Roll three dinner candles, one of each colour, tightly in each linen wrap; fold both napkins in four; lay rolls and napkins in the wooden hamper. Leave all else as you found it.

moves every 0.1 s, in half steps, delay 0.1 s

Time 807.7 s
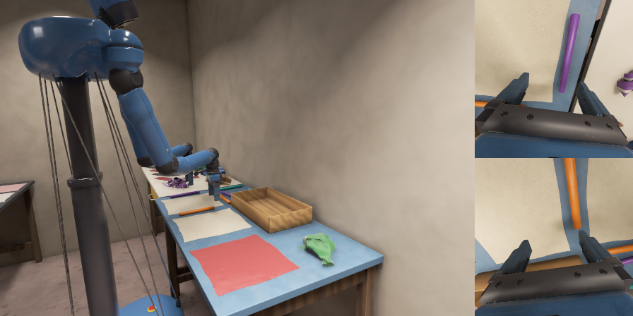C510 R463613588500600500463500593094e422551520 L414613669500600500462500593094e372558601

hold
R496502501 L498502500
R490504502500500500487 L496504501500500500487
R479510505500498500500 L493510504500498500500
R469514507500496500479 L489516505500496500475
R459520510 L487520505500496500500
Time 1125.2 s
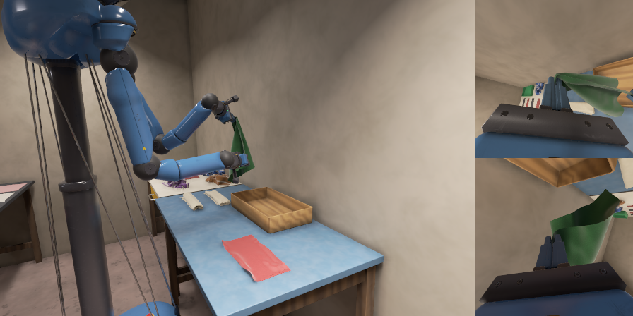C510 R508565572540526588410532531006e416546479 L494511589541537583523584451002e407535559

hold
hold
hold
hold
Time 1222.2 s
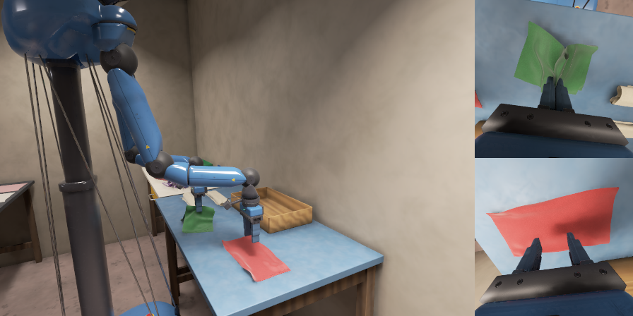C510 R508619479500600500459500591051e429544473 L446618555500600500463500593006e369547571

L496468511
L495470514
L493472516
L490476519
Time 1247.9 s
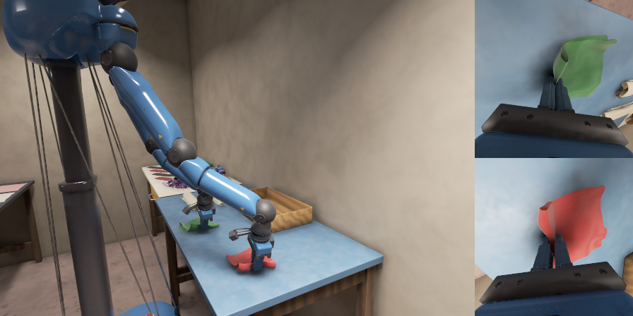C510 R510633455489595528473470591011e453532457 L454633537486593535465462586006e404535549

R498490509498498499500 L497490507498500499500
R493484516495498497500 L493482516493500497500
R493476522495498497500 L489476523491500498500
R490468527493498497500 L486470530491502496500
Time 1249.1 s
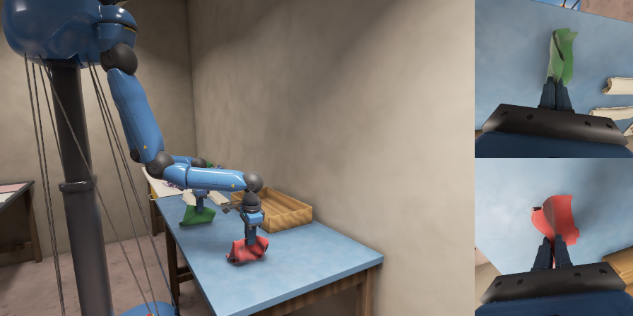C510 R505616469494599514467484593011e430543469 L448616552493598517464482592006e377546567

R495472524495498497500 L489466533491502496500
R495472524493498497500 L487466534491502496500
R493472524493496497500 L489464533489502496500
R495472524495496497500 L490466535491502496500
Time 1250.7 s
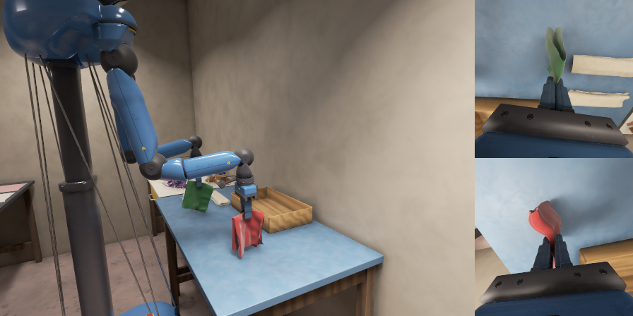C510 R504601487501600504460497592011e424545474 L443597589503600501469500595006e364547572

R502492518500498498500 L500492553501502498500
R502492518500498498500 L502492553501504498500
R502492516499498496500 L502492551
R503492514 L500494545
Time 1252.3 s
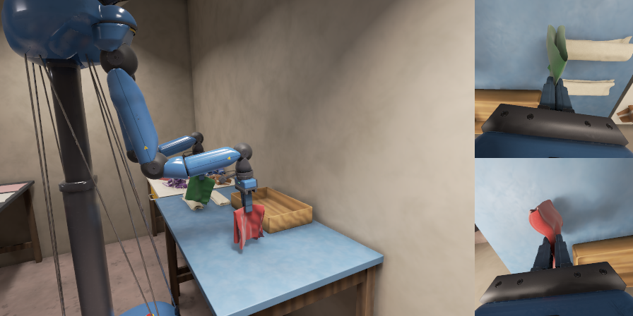C510 R505597494505600502457500590011e425545476 L444593612505600502473499596006e371547575

B523500499
L507504503 B529499499
B532499500
B532500500
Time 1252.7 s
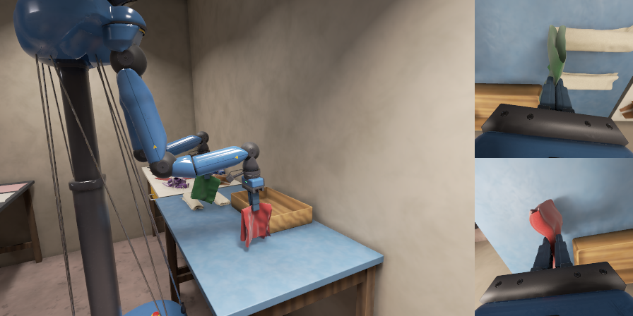C510 R514597498505600502457500590011e433545479 L453593616505600502473499596006e380547578

B530500499
B526499499
B520499500
B514500500
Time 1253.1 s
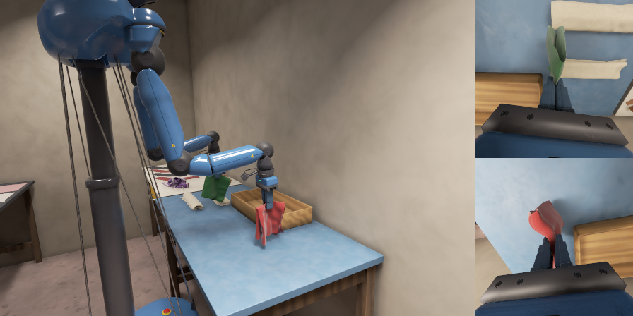C510 R527597502505600502458500591011e446545484 L466594621505600502473499596006e392547583

hold
hold
hold
hold
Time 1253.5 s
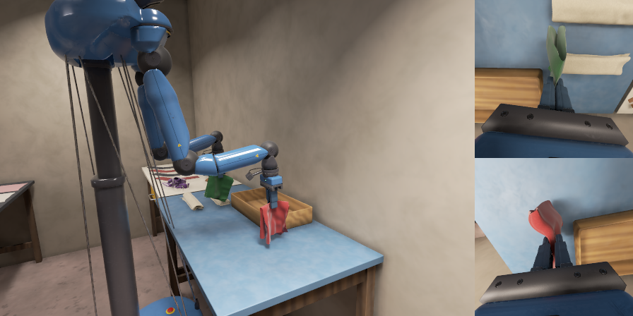C510 R530598504504600502458500591011e449545485 L470594622505600502473499596006e396547585

hold
hold
hold
hold
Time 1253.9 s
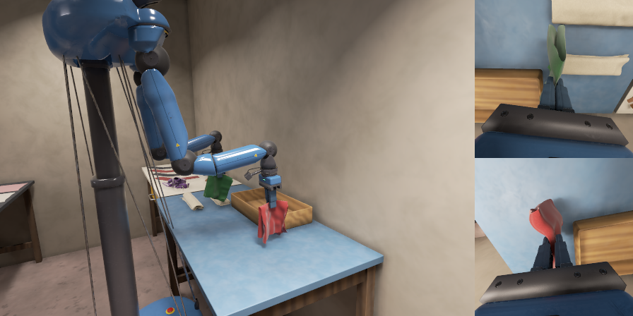C510 R529597503505600502458500591011e449545485 L469593622505600502473499596006e396547584

hold
hold
hold
hold
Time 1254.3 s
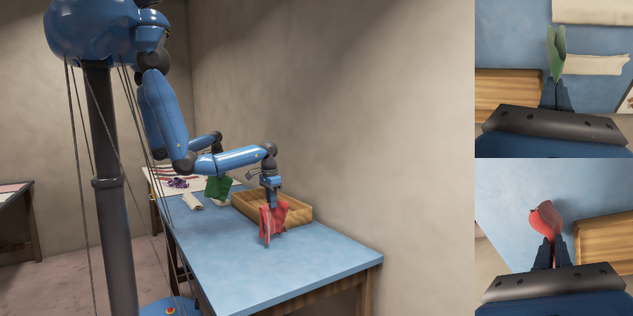C510 R530597503505600502458500591011e449545485 L469593622505600502473499596006e396547585

hold
hold
hold
hold
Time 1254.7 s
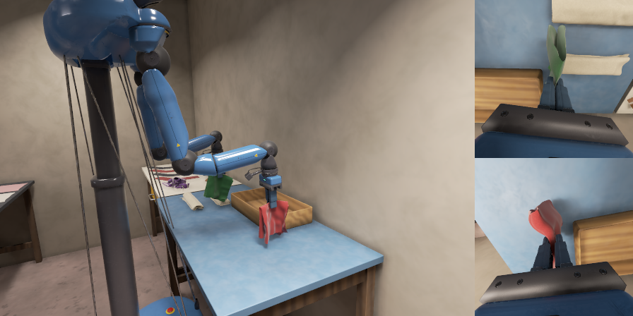C510 R530597503505600502458500591011e449545485 L469594622505600502473499596006e396547585

hold
hold
hold
hold
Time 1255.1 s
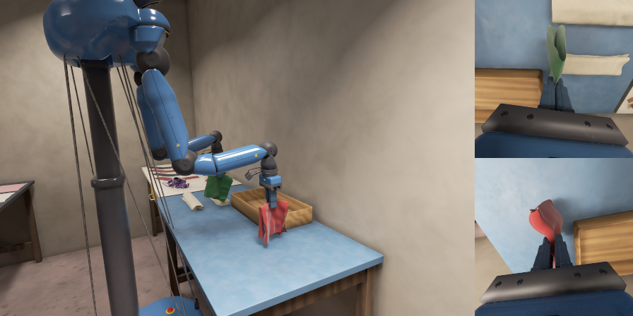C510 R530597503505600502458500591011e449545485 L469593622505600502473499596006e396547585

hold
hold
hold
hold
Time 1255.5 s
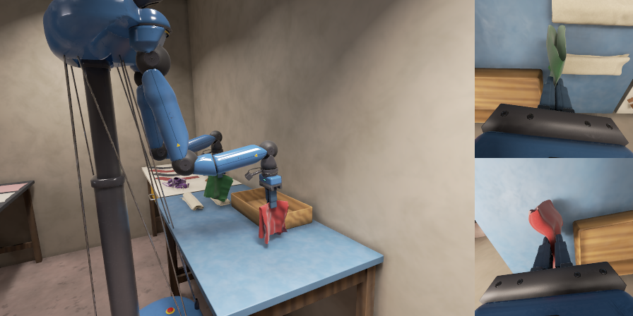C510 R530597503505600502458500591011e449545485 L469593622505600502473499596006e396547585

hold
R502500501 L505500503
R507500504 L512500506
R514500509500500498500 L523500511
R521500511501500498500 L535500517500500498500
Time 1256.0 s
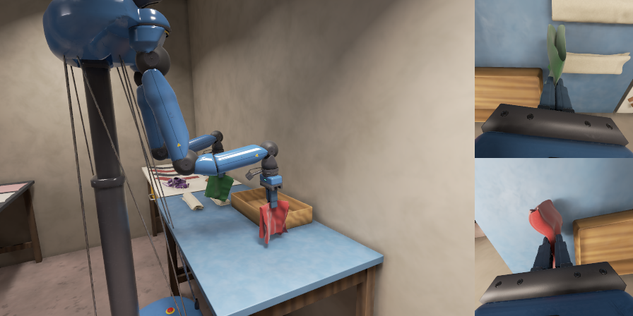C510 R531597504505600502458500591011e450545486 L471594622505600502473499596006e397547585

R526500514501500498500 L544500521
R530498516501500498500 L548498522501500498500
R531500517501500498500 L549498524
R531500517501500496500 L549500524501498498500
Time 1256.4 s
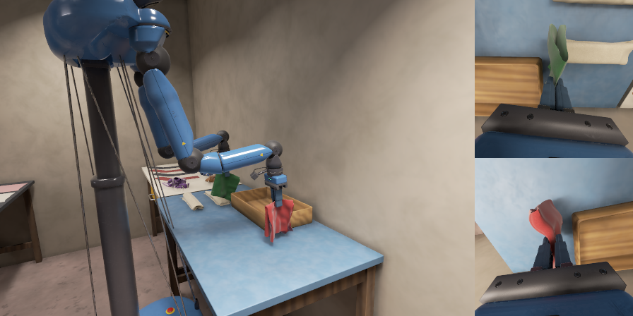C510 R537597507507600503458500591011e454543487 L481594627506600502473499596006e405545589

R530500516501500496500 L549500524
R530498516 L551500523501500498500
R533500519501500498500 L550502521
R534502521501500496500 L550504521501500496500
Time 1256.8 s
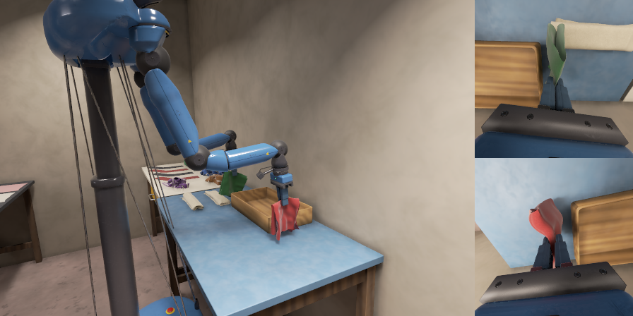C510 R544598511509600504458500591011e460541489 L492594632507600503472499596006e415542594

R536502520 L550506519501500496500
R536502520501500498500 L550508519501500496500
R536502520501500498500 L552508519503500495500
R536502520501500498500 L549508517
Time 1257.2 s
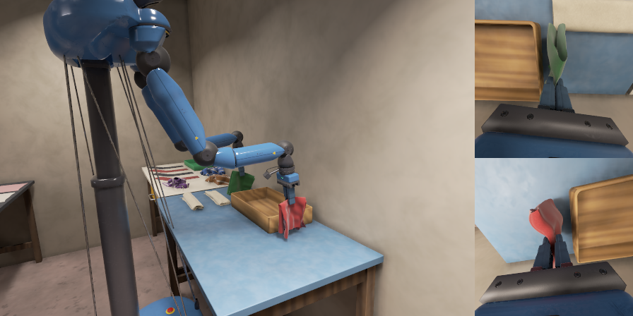C510 R552598516511599505458500591011e467538492 L503596637510599504472499596006e424538599

R533502519 L545508516501500496500
R526502516501500498500 L538506514
R517502510 L527504510501500498500
R512500507 L515500505
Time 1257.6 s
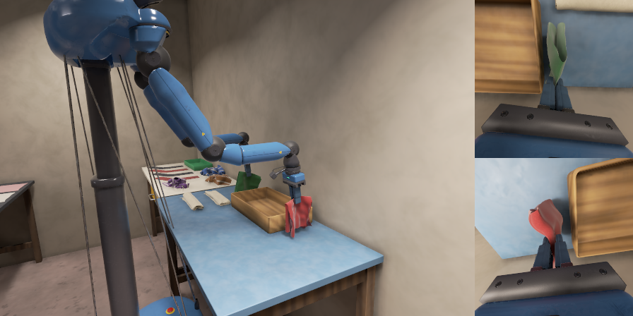C510 R559599520512599505458500591011e474534494 L512598640512599505472499596006e433533602

L507498503
R500498500500500498500 L500498500
hold
hold
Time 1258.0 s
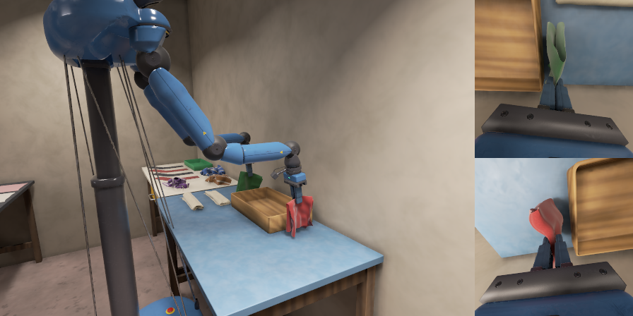C510 R559599520513599505458501591011e476533495 L514598640512599505472498596006e435532603

R500498500
hold
R500498500
Re500506500 L500498500e500506500
Re500512500 Le498514500
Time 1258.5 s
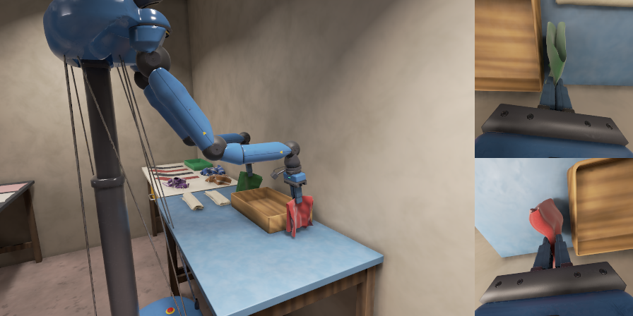C510 R560599520513599505458501591011e476533495 L514598640512599505472498596006e434532603

Re500518500 Le498520500
Re500522500 Le498524500
R500498500e500526500 Le498528500
Re500530500 Le500532500
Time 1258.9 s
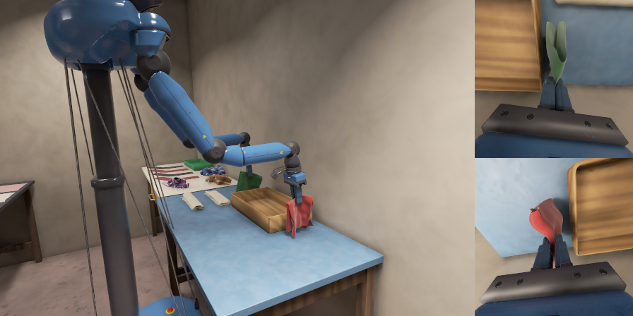C510 R560599520513599505458501591011e475537495 L514598640513599505472498596006e434536603

Re502534500 L500498500e500534500
Re502536501 Le500536500
Re504536501 Le502538501
Re504538501 Le502538501
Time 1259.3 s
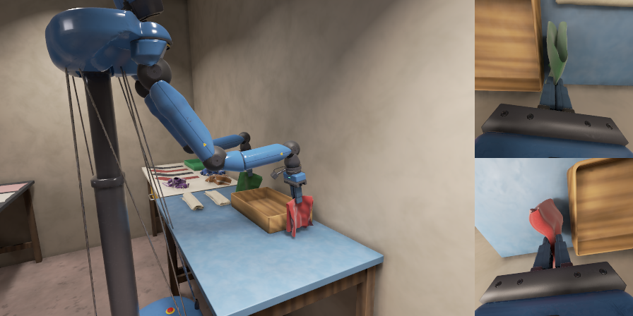C510 R560599520513599505458501591011e475545495 L514598640513599505472498596006e434543603

Re506538501 Le505538503
Re507536503 Le505538503
R500498500e507536503 Le505536503
Re509534502 Le507536503
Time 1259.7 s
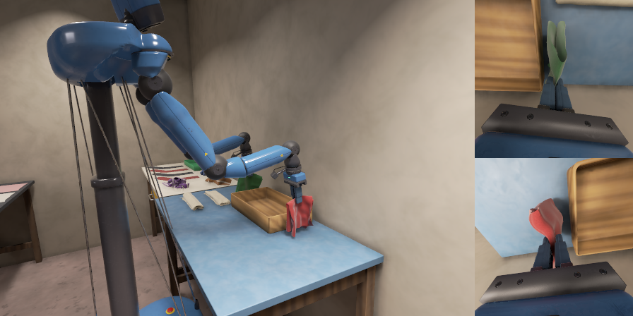C510 R560599520513599505458501591011e476553495 L514598640513599505472498596006e435552603

Re509534502 Le507536504
Re509534502 Le507536504
Re511534504 Le507534504
R500500500e511530504 L500500500e507532504
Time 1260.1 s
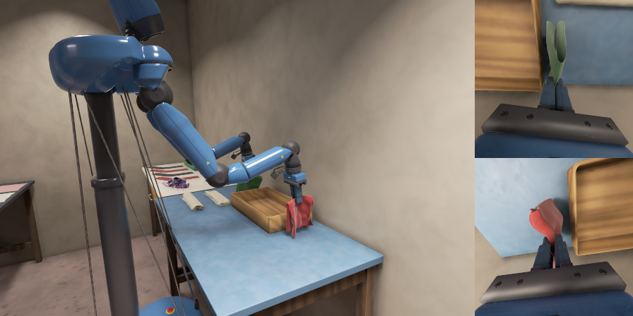C510 R559599520513599505458501591011e478561495 L514598640513599505472498596006e436560604

Re509526502 Le507526504
Re507520503 Le505520503
Re506516501 Le505516503
hold
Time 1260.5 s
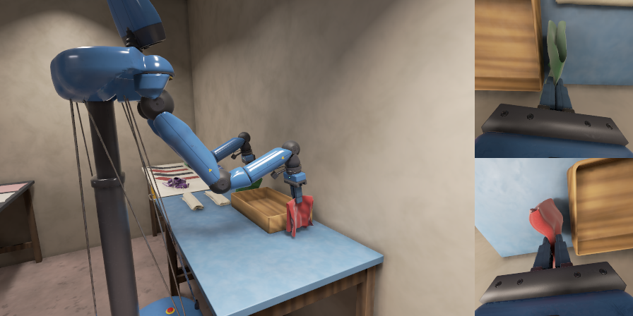C510 R560599520513599505458501591011e479567496 L514598641513599505472498596006e438565605

Re502508501 L500502500e502508501
hold
hold
R500500500
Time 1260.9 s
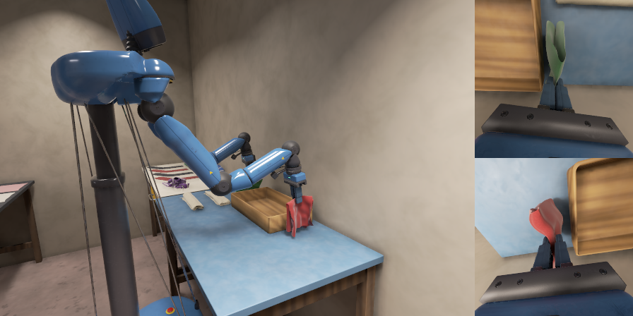C510 R559599520513599505458501591011e480569496 L514598641512599505472498596006e439567605

hold
hold
hold
hold
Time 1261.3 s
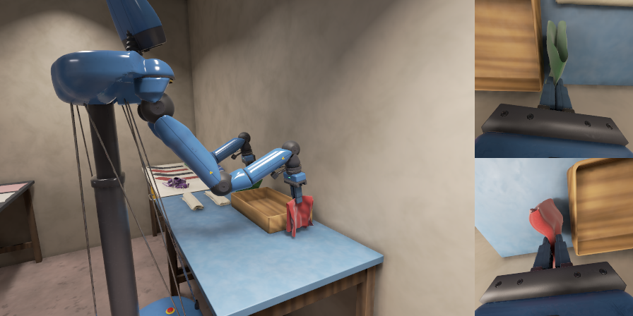C510 R560599520513599505458501591011e480569496 L514598641512599505472498596006e439567605

hold
hold
hold
hold
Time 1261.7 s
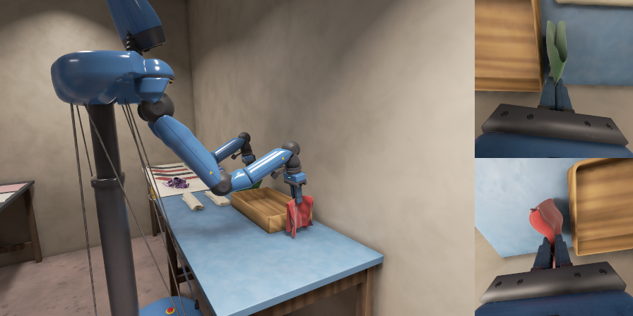C510 R560599520513599505458501591011e480569496 L514598641512599505472498596006e439567605

L499500496
L500500492
L502504483502498501500
L505506476504498501500
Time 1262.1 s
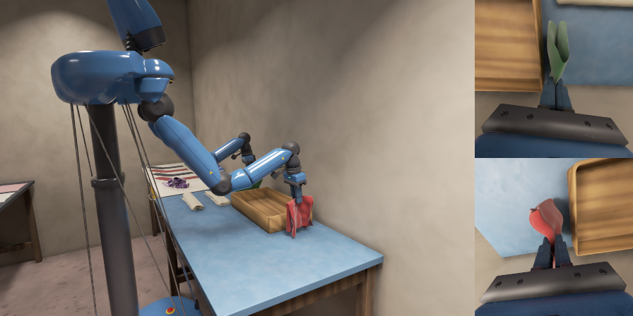C510 R560599520513599505458501591011e480569496 L514598640512599505472498596006e439567605

L506508472504498501500
L507508468505498503500
L507508468505498503500
L507510468505498503500
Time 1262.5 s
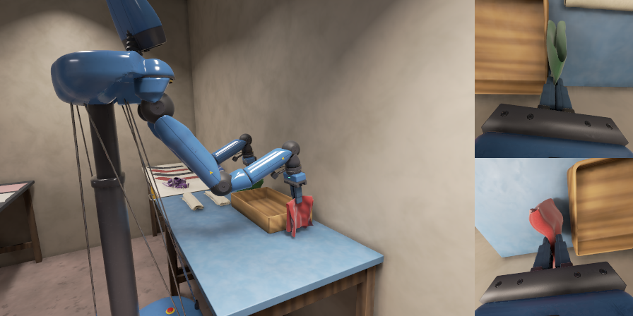C510 R560599520513599505458501591011e480569496 L515600634511599509471495595006e439568601

L507510468505498503500
L507510470505498503500
L509514469505498503500
L507516470505498503500
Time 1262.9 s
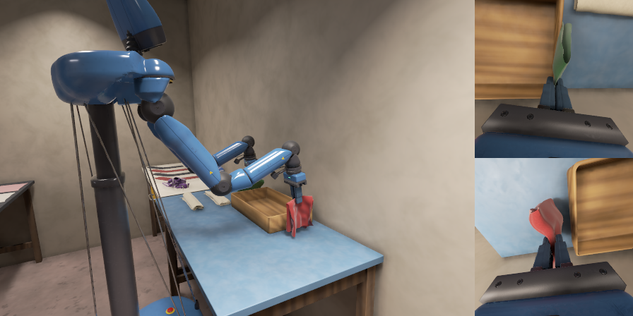C510 R560599520513599505458501591011e480569496 L517602627508599513469490595006e439569597

L508516471507500503500
L508518471507500504500
L508520473507500504500
L508518473507500503500
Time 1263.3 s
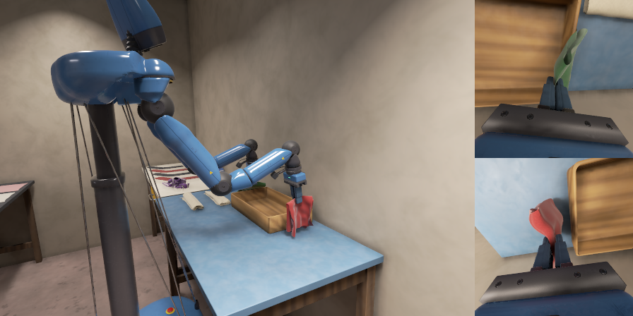C510 R560599520513599505458501591011e480569496 L519606620505598517469485594006e440569593

L508518473507500503500
L506520474507498504500
L508520473509498504500
L508520473509500504500
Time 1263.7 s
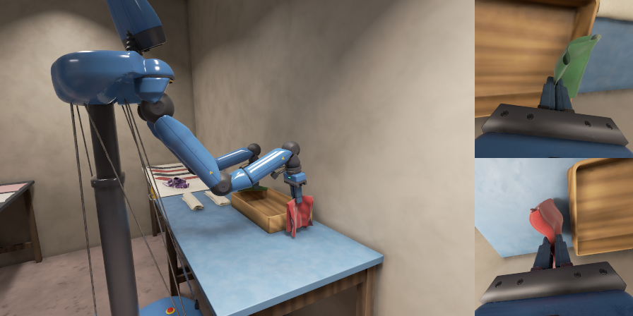C510 R560599520513599505458501591011e480569496 L520610615503597522469480593006e441569589

L506520474509500504500
L507522476511500504500
L507522476511500504500
L507520476509500504500
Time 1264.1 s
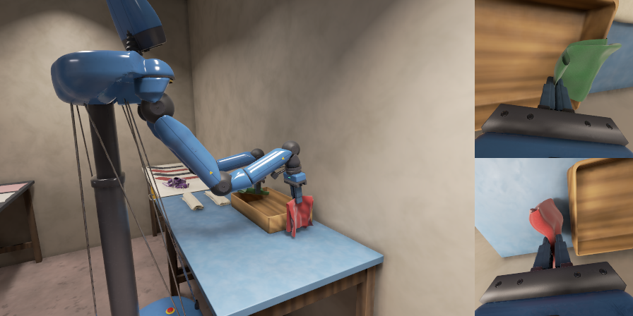C510 R560599520513599505458501591011e480569496 L522615610500596529469472591006e443568585

L507520476509500504500
L509522475511500504500
L507522476511500502500
L507520476509498502500
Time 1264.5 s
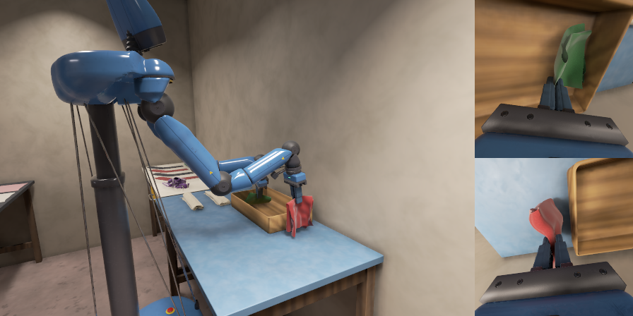C510 R560599520513599505458501591011e480569496 L524620604496593538470463588006e446566581

L509520475509498502500
L509520475511500504500
L506520474511500504500
L507520476509500502500
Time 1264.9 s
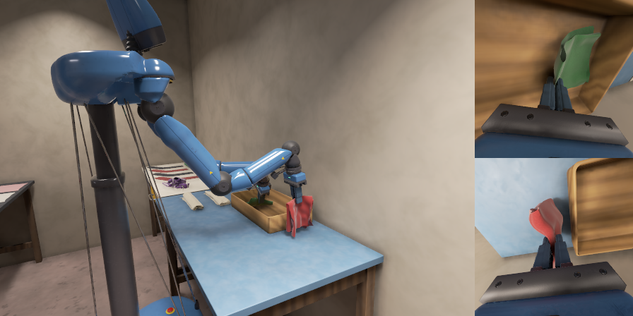C510 R560599520513599505458501591011e480569496 L526625598494589545471455585006e450562577

L507518478508500500500
L506514482507500503500
L505510485504500501500
L502506491504500499500
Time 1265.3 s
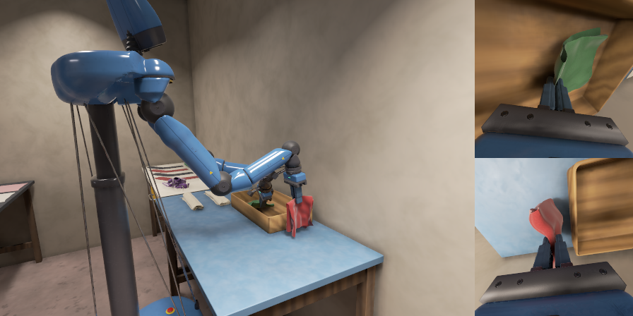C510 R560599520513599505458501591011e480569496 L527629594492586550471450582006e456556573

hold
hold
L500500500
hold
hold
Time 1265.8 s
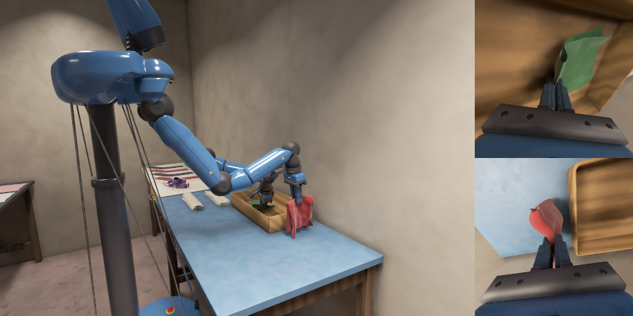C510 R560599520513599505458501591011e480569496 L527630592492585552471448580006e457555572

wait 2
L500498498
L500496498500500502505
L501494498
L501494498500500500512
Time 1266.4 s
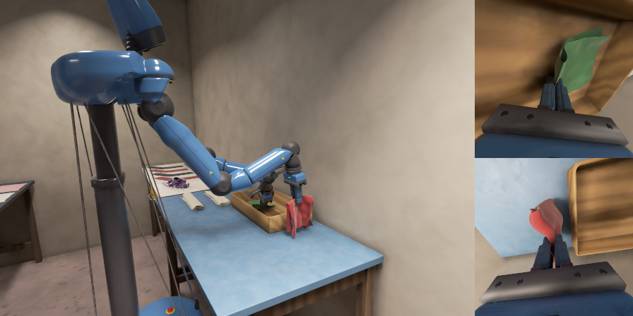C510 R560599520513599505458501591011e480569496 L527630592492585552471448580006e457554572

L500496498
L499496496500500500504
L500494498
hold
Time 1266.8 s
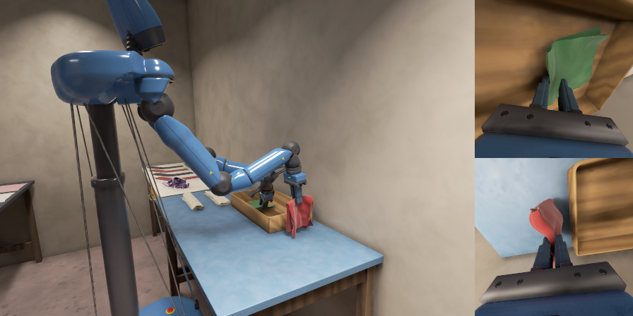C510 R560599520513599505458501591011e480569496 L528629592492585552471448580022e457554572

L498498500500500502500
hold
hold
hold
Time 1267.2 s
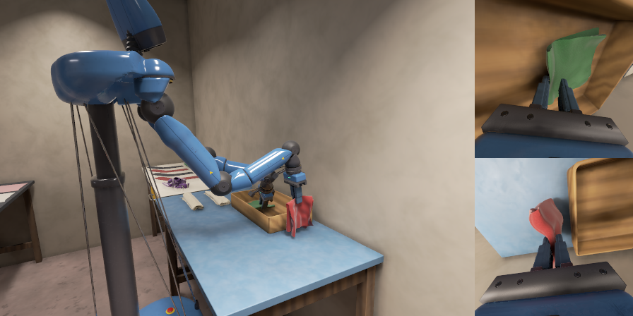C510 R560599520513599505458501591011e480569496 L528629592491585552472448580022e458554572

L501496496498500499500
L500492492
L502486489496500499500
L505480485493500497503
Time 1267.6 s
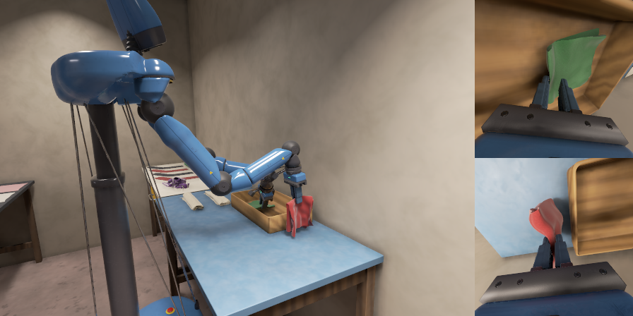C510 R560599520513599505458501591011e480569496 L528628590492586551472449581022e457555571

L506474480493500496500
L505470476491502496505
L501468479489502496500
L498468484489502496508
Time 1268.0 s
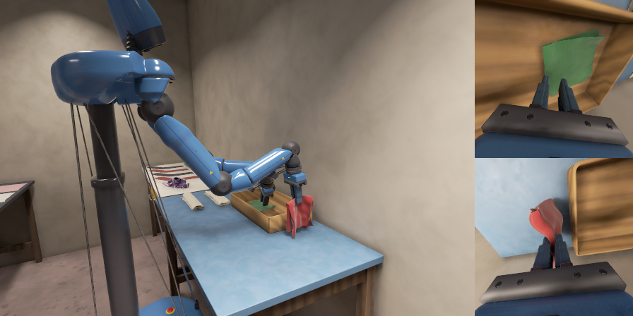C510 R560599520513599505458501591011e480569496 L529622586494589545471455585026e454557571

L494468493489504496500
L491468498486506495503
L488466501486506495500
L486466503486506495504
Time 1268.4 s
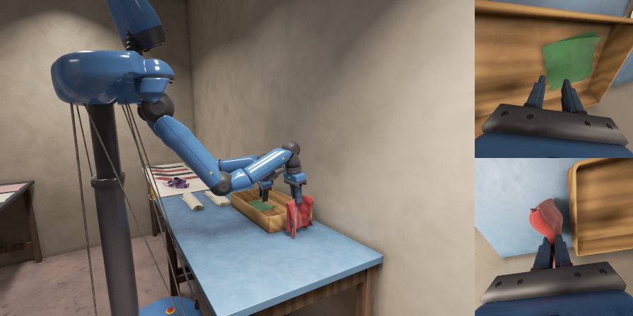C510 R560599520513599505458501591011e480569496 L528615584499593536473465590033e450562573

L486466503485506495500
L486468503485506497503
L488470503489506496500
L488474503491506496500
